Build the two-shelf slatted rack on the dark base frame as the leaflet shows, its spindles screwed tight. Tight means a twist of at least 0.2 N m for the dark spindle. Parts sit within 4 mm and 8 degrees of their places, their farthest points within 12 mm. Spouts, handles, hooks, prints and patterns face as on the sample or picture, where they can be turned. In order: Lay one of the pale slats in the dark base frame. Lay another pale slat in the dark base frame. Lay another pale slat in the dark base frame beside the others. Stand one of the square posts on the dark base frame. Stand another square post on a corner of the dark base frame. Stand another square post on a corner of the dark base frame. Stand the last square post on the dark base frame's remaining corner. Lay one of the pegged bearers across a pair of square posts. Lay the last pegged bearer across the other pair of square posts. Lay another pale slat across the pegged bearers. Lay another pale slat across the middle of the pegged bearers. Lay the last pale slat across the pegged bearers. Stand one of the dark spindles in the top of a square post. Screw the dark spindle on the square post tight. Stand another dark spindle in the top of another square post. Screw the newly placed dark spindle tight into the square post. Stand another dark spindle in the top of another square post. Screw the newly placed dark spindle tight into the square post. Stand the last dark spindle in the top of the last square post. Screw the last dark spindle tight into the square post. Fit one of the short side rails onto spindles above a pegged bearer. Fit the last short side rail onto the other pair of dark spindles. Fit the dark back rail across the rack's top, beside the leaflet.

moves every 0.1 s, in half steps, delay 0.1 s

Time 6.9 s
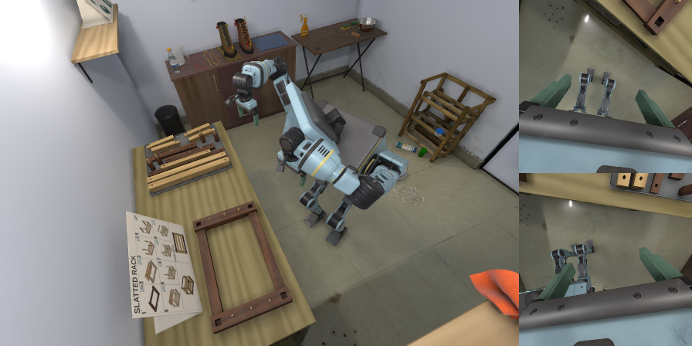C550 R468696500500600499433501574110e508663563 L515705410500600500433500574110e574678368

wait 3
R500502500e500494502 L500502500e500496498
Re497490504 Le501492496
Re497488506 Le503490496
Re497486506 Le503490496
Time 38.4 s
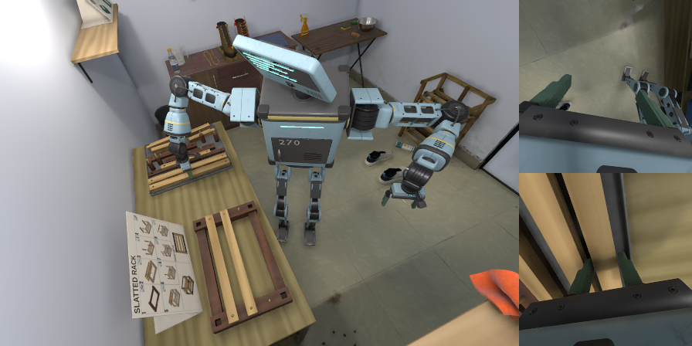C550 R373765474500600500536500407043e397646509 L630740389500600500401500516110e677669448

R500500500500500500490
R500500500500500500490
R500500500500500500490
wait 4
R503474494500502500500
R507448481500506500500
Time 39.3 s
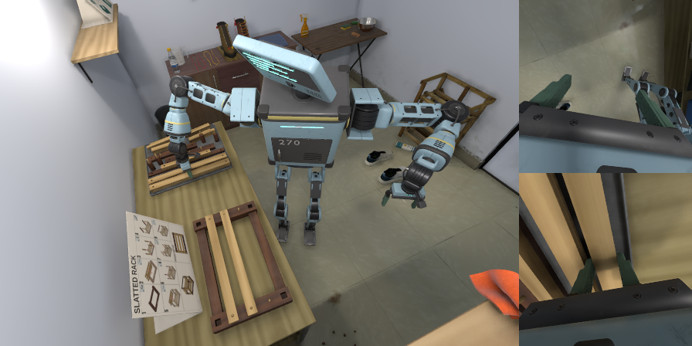C550 R373764474500600500536500407038e397646509 L630740389500600500401500516110e677669448

R522448449500518500500
R540464415500530500500e492500487
R548474392500536500500e482518473
R551476383500540500500e475530464
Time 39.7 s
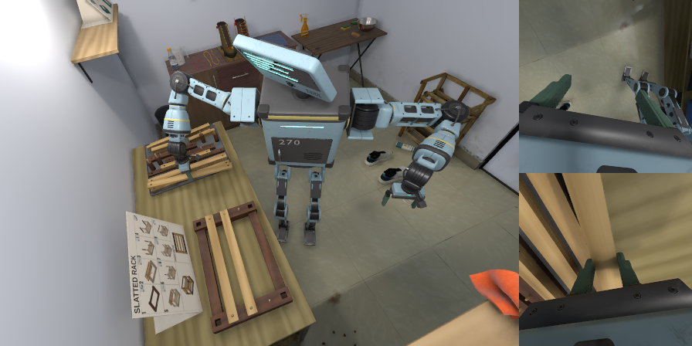C550 R379755460499600500520500402038e398642509 L630739389500600500401500516110e677669448

R558478382500542500500e471540455
R562476382500542500500
R567480385500540500500
R571482386498540500500
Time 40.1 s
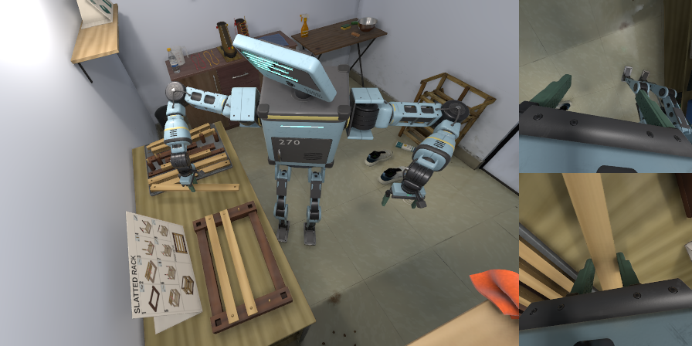C550 R391750435500600501489501401038e392650500 L630740389500600500401500516110e677668448

R574484390498542500500
R578484393500542500500
R582486394500540500500
R584488396498540500500
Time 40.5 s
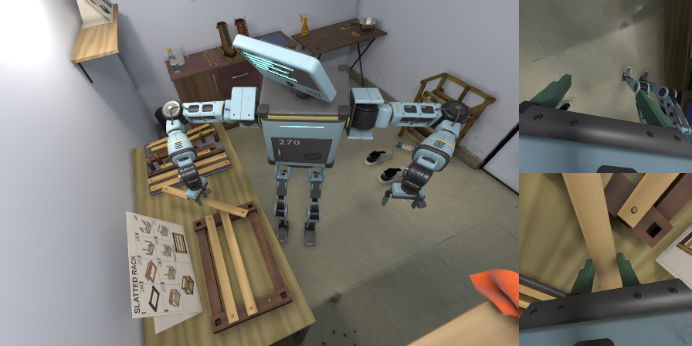C550 R408747411500600501459500409038e387664482 L630740389500600500401500516110e677668448

R587488399498540500500
R591488401498540500500e521556384
R595490404498538500500e531548381
R596492408498538500500e543544383
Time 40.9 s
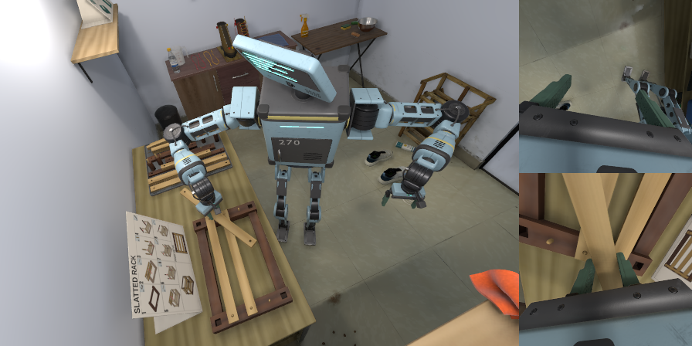C550 R427745388500600500434500425038e389678458 L630740389500600500401500516110e677669448

R599494411498538500500e555540385
R601496413500536500500e565534389
R605496416500536500500e574528394
R602498419498536500500e578524403
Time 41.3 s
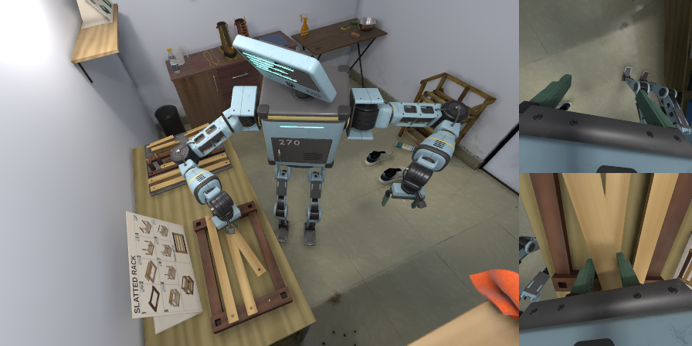C550 R452744367500600501413500450038e404688426 L630740389500600500401500516110e677669448

R590514429498532500500e575522423
R574534445500526498500
R542542464498516498500
R516546486
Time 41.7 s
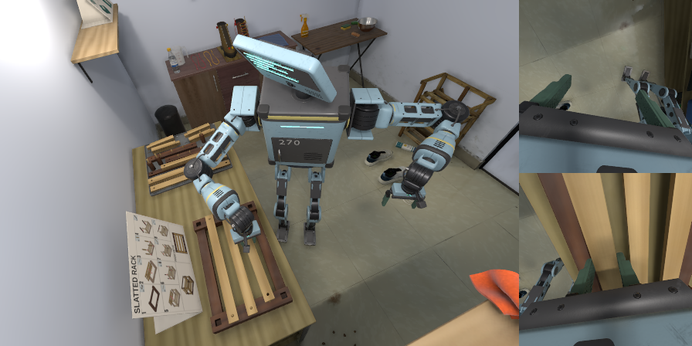C550 R467748355500600501406501467038e416692414 L630740389500600500401500516110e677669448

R502528498500502500500
hold
hold
R500500500
hold
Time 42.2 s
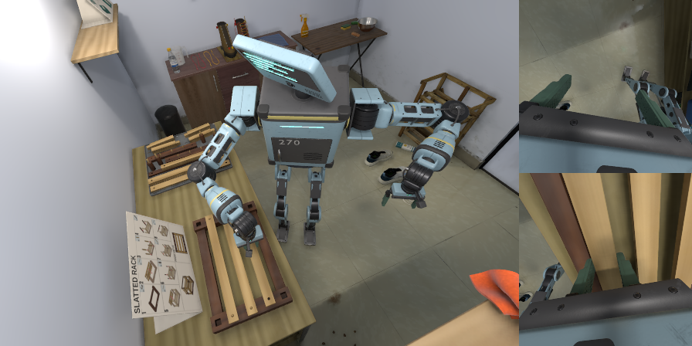C550 R468753354500600501405500469038e420695413 L630740389500600500401500516110e677669448

R500506500
R500512500498500500500
R500514500
R500514500
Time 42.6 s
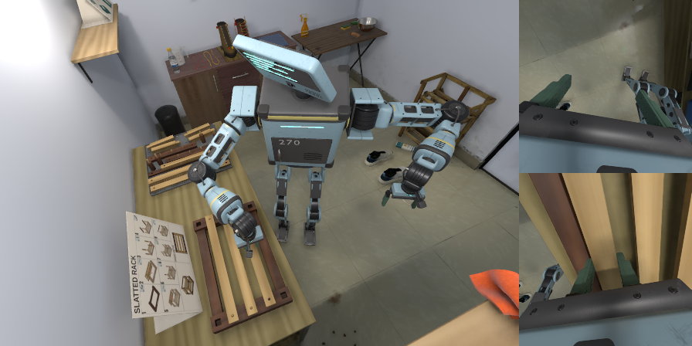C550 R468755354500600500405500469038e420696413 L630740389500600500401500516110e677669448

R500520500
R500526500
R500530500
R500526500
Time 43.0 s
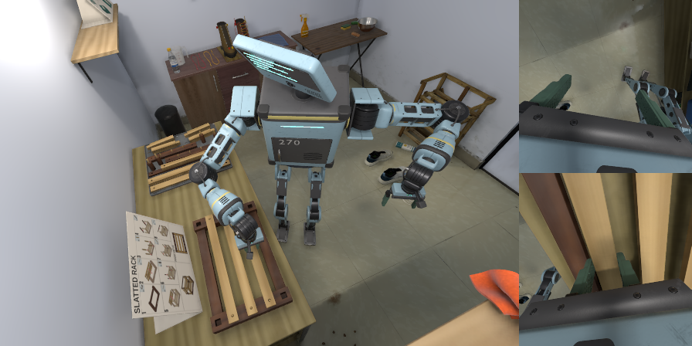C550 R468759354500600500405500469038e420697414 L630740389500600500401500516110e677669448

R500522502
hold
R498516502
R498510502
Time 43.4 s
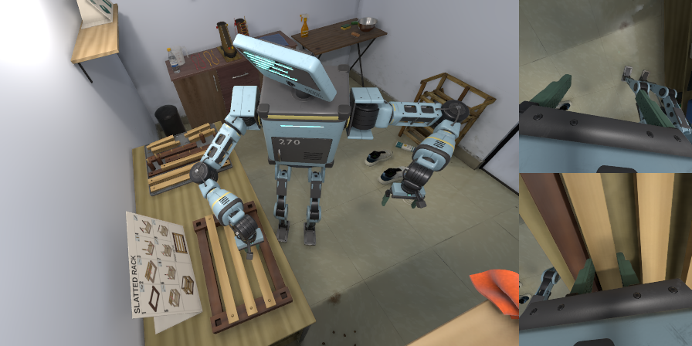C550 R468760354501600500405501469038e421698414 L630740389500600500401500516110e677668448

hold
hold
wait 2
R500506500500500500510
R500504500500500500515
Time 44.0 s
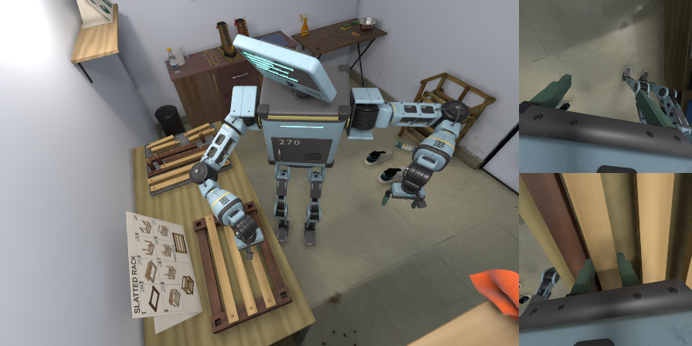C550 R468760354501600500405501469038e421698414 L630740389500600500401500516110e677669448

hold
hold
R500498500
R500494502
